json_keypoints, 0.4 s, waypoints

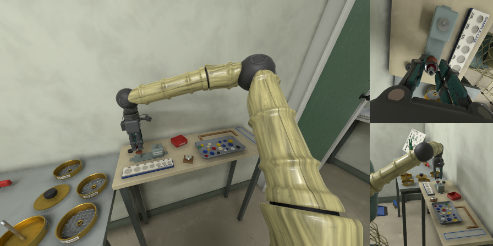R 684 -14 91, 1 0 -100, -99 12 -1, 30. Camera 134 -36 465, 82 -35 -46, -39 -92 0
{"arm": {"points": [683.3, -14.8, 211.0, 709.3, -17.4, 91.2, 659.4, -11.2, 90.8]}}

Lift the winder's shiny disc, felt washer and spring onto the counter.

{"arm": {"points": [716.0, -23.0, 242.1, 738.2, -25.2, 122.3, 695.8, -19.9, 121.9]}}
